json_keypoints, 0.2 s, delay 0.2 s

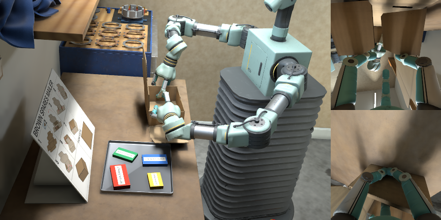R 515 -85 881, 33 13 -94, -81 56 -20, 4, tips 0 -3 147, 3 5 148, -19 9 141. L 538 119 954, -6 -99 -14, 86 2 -51, 50, tips 0 33 147, 28 -16 147, -28 -16 147. Base. Camera 922 1489 1787, -24 -82 -52, -97 23 8
{"right": {"points": [476.3, -100.0, 993.0, 525.1, -91.6, 883.0, 505.6, -78.1, 878.1], "thumb": [0.0, -2.6, 147.3], "index": [3.4, 5.4, 148.3], "middle": [-19.3, 9.0, 140.6]}, "left": {"points": [545.5, 238.0, 970.9, 567.8, 120.0, 936.2, 507.8, 118.9, 971.7], "thumb": [0.0, 33.4, 146.7], "index": [28.4, -16.2, 146.8], "middle": [-28.2, -16.1, 146.8]}, "base": [0.0, 0.0, 0.000]}

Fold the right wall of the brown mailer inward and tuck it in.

{"right": {"points": [478.5, -99.8, 975.3, 536.9, -98.8, 867.5, 496.4, -70.6, 857.5], "thumb": [0.0, 27.3, 124.4], "index": [-32.9, -19.3, 111.2], "middle": [-3.5, 1.7, 133.3]}, "left": {"points": [545.6, 238.1, 959.3, 571.8, 120.2, 922.2, 504.2, 118.8, 962.9], "thumb": [0.0, 38.8, 147.7], "index": [39.1, -13.9, 147.4], "middle": [-28.6, -16.2, 146.9]}, "base": [0.1, 0.1, 0.000]}
